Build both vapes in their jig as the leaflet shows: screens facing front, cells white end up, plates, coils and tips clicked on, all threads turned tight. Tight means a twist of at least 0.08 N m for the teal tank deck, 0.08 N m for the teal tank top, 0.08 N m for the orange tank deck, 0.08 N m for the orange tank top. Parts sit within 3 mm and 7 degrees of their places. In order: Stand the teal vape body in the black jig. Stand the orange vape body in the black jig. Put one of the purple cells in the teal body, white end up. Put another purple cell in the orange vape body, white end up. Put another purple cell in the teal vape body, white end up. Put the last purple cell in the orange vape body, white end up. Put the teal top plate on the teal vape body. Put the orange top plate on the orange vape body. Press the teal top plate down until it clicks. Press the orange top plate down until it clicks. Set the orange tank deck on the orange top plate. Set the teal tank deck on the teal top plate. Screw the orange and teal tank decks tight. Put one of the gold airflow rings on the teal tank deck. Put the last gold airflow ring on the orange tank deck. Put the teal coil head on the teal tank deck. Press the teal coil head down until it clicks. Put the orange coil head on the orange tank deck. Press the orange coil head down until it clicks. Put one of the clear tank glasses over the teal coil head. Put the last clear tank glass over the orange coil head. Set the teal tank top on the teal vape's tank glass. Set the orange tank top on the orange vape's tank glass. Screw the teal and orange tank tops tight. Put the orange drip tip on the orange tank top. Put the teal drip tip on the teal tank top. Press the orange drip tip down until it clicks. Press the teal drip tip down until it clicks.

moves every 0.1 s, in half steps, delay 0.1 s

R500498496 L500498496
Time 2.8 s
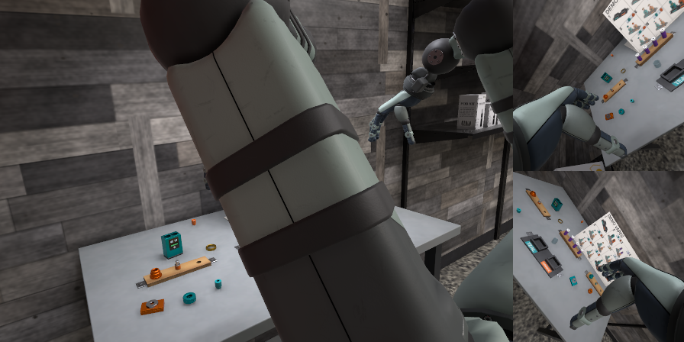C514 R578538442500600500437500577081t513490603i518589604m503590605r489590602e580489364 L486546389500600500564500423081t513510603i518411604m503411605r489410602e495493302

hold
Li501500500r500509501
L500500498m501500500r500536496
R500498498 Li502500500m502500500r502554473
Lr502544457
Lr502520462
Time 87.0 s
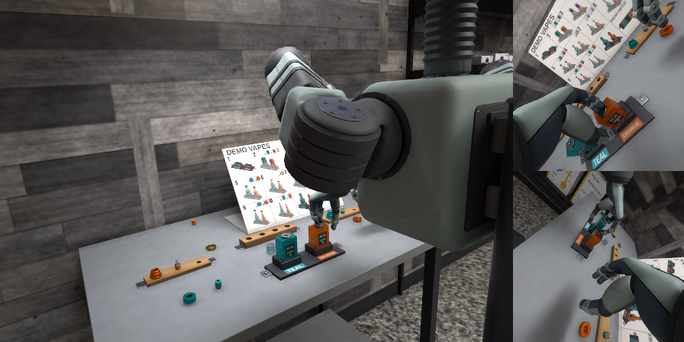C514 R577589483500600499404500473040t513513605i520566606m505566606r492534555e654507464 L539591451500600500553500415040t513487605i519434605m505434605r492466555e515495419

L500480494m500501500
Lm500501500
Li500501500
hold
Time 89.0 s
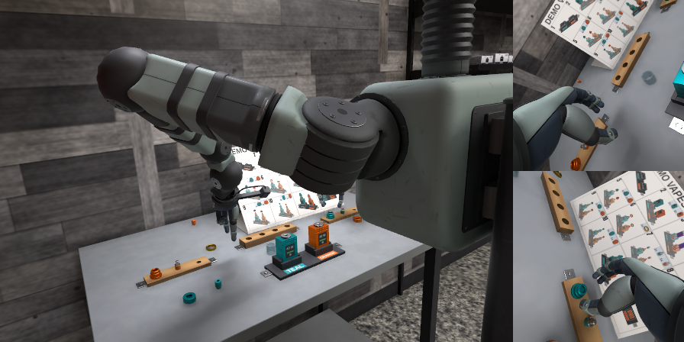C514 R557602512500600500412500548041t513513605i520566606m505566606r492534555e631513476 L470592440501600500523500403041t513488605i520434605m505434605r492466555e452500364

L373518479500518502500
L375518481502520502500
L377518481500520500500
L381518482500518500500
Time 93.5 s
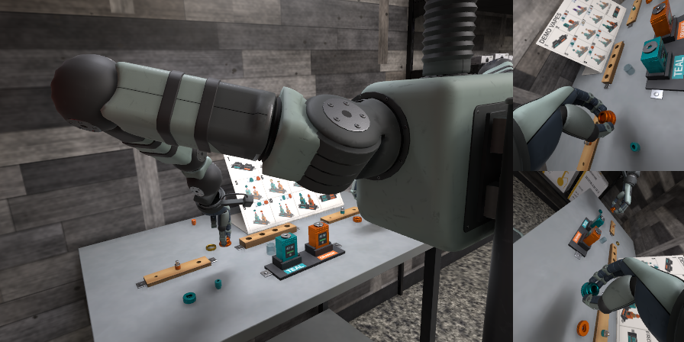C514 R577589483500600500404500473019t513522604i520552606m505554605r492535548e654506464 L480587429499600500499500400018t513477604i519445605m505446605r492465548e451500353

L621478523
Rr500501499 L618484534e551454629
L616490546500504498500e569464636
L611494554e585470633
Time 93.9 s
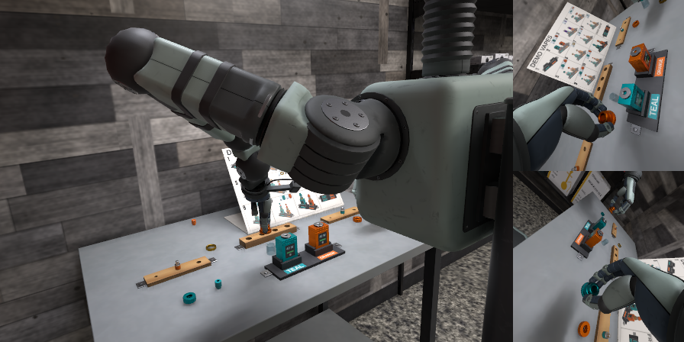C514 R578589483500600499404500473019t513522604i520552606m505554605r492536547e654506464 L505584436500600500496500400018t513477604i519445605m505446605r492465547e462489379

R500496496e502506500 L607496562e596478623
Re502508500 L605498564502502500500e600490608
L601500562500504500500e597500587
L591504553e586508569
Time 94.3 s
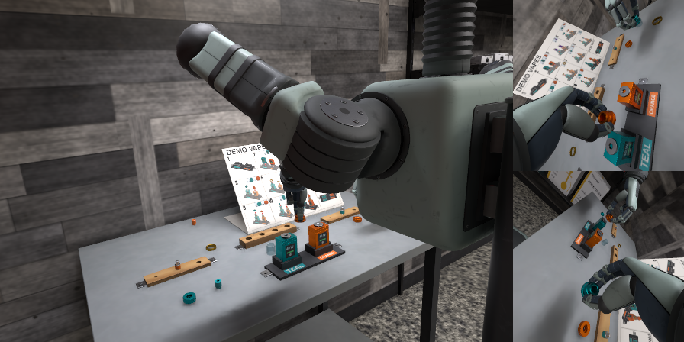C514 R578589483500600499404500473019t513522604i520552606m505554605r492536547e655507464 L527584450500600500494500400018t513477604i519445605m505446605r492464547e483486402

L562516535e557520551
L531526518
L510518507
hold
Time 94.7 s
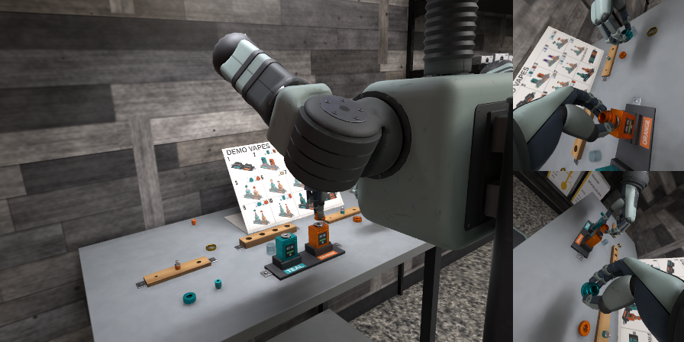C514 R578589483500600499404500473019t513522604i520552606m505554605r492536547e654507464 L536588456500600499494499400018t513477604i519445605m505446605r492464547e491490410

L500500496502502500500
hold
L500498496
hold
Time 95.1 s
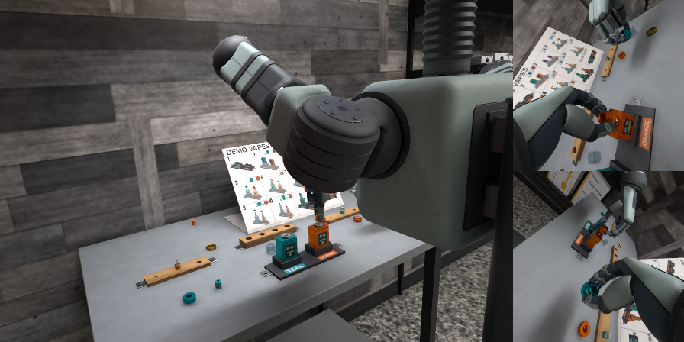C514 R578589483500600499404500473019t513522604i520552606m505554605r492536547e654507464 L536588456500600500493500400018t513477604i519445605m505446605r492464547e491490410

hold
R498498496 L496498496
R496498496 L496498496
hold
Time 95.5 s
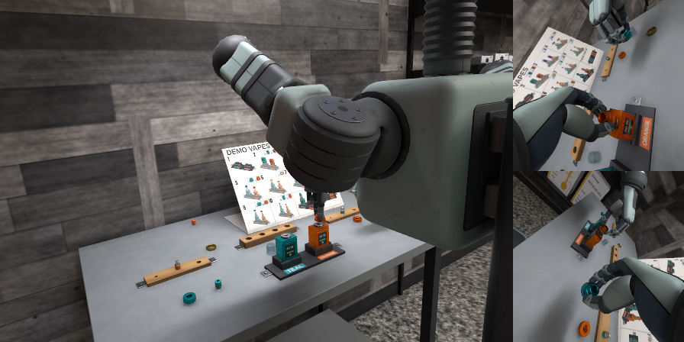C514 R577589483500600499404500473019t513522604i520552606m505554605r492536547e654507464 L536588456500600500493500400018t513477604i519445605m505446605r492464547e491490409

hold
hold
L496502498
L492504500
L494504500
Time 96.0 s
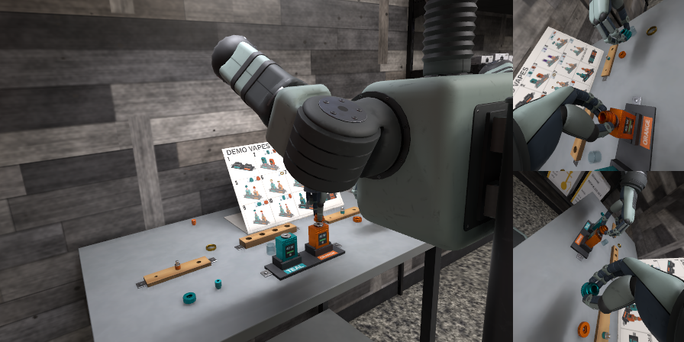C514 R577589483500600499404500473019t513522604i520552606m505554605r492536547e654507464 L535589456500600500493500400018t513477604i519445605m505446605r492464547e490490409

L498504498
L500506496
L500508496
L498506498
